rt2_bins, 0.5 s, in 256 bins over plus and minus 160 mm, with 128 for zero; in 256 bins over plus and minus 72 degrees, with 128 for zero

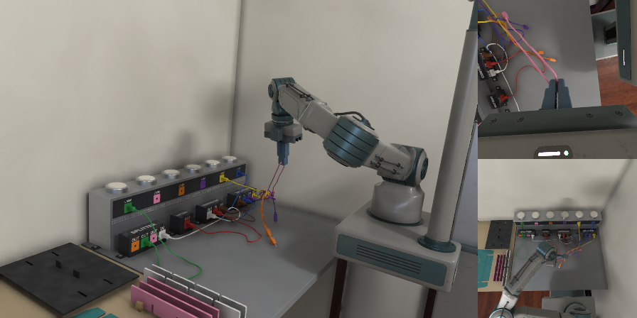R 389 129 305, -2 -19 -98, -99 12 0, 2. Camera -155 1229 573, 53 -82 -22, -83 -55 8

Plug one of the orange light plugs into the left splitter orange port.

0 126 137 129 128 128 128 255
